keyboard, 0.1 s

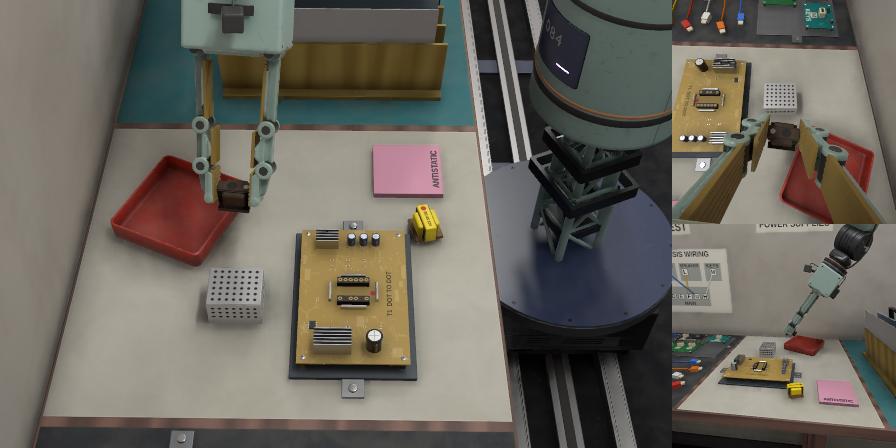R -124 819 779, -5 84 -55, -99 3 14, 42. Base. Camera 941, 0 75 66, 100 0 0

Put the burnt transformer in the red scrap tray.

> a19 w11 e1 x11
